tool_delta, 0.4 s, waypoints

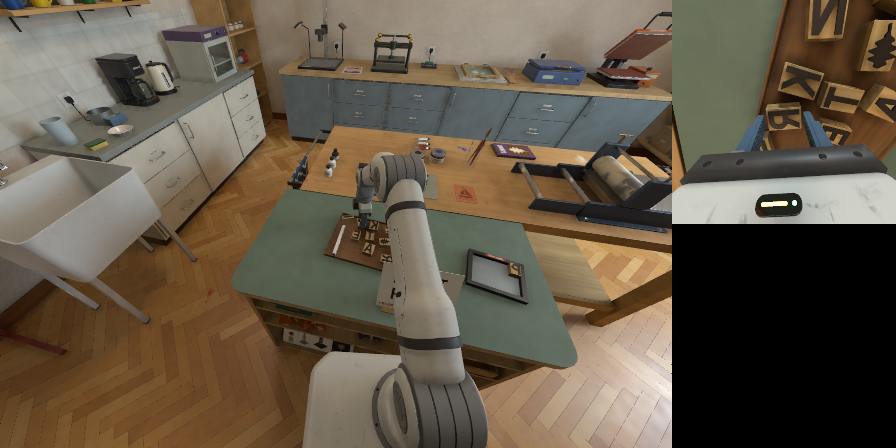R 114 731 718, 0 100 0, 7 0 -100, 54. Base. Camera 769, 0 73 69, 100 0 0

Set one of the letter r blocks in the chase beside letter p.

R500500504500500500487 B500500500
